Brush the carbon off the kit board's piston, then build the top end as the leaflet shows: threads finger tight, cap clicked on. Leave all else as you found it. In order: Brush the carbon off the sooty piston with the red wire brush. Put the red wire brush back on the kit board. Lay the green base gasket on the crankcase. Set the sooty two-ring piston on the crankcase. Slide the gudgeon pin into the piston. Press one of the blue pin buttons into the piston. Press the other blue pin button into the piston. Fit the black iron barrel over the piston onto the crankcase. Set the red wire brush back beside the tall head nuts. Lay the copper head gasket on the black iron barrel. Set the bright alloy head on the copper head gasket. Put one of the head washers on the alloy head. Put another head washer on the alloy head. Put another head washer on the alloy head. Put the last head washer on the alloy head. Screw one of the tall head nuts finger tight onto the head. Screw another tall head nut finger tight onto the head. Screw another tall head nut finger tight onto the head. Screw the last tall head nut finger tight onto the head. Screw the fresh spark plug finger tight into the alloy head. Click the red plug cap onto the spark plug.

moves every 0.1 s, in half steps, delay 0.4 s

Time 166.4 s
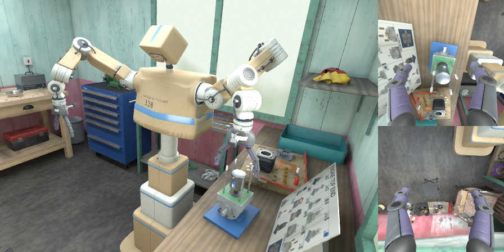C521 R346621511500600500585500448126t500426646i500574647e360519556 L553600414500600500410500544124t500570646i500430647e580508460

B489499565
B490500559
B490500552
B492500545
B494500536
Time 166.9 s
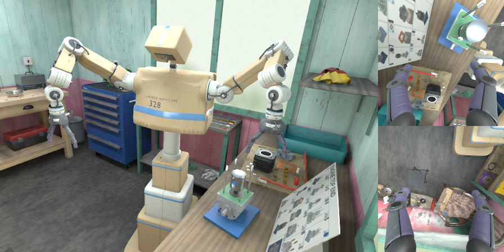C521 R362621480500600500597500475126t500426646i500574647e362519527 L588600446500600500401500516124t500570646i500430647e601508498

B495500528
B496499519
B498499509
hold
hold
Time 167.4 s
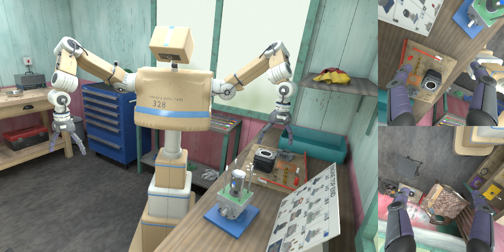C521 R377620462500600500600500493126t500426646i500574647e368519508 L606600472500600500400500497124t500570646i500430647e608508525

hold
hold
L500500506500498500500
L502508518500492500500
L508518532500484500500
